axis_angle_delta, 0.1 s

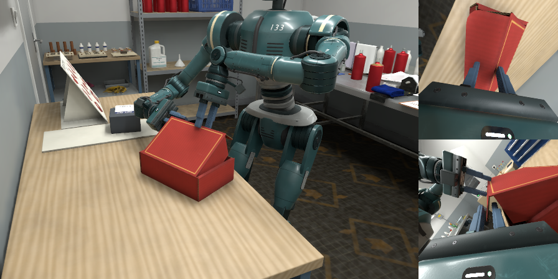R 423 -91 138, -1 100 0, 80 1 -60, 17. L 433 20 160, 40 -1 -92, 92 1 40, 38. Base. Camera 1114 659 517, -68 -61 -40, -67 74 1

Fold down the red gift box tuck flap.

right position: 0.3 -3.6 0.0; rotation: -0.47 0.87 -0.15 1.6; gripper: 5.0
left position: 0.1 0.0 -0.1; rotation: -0.69 -0.71 0.14 0.1
base: 0.0 0.0 0.0
